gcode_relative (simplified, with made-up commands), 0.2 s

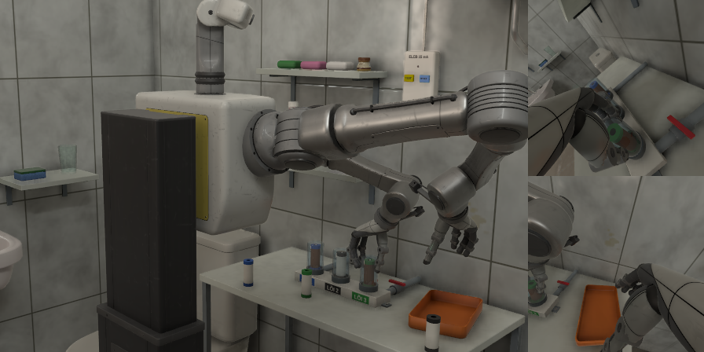R 483 -340 994, 8 38 -92, 99 -11 4, 104, tips 9 -10 133, 25 112 135, 7 113 135, -11 113 131. L 555 -82 882, 0 0 -100, -11 -99 0, 42, tips 14 -21 134, 26 -79 136, 6 -80 135, -11 -73 131. Base. Camera -858 -1099 1458, 69 70 -19, 71 -70 1

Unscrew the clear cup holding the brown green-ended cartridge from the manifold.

T2 G91 G1 X0.0 Y0.0 Z0.0 A0.0 B0.0 C0.0 S28.9
T2 M100 (thumb) -4.4 40.0 16.8
T2 M100 (index) 3.6 -24.2 7.8
T2 M100 (middle) -0.1 -14.6 4.6
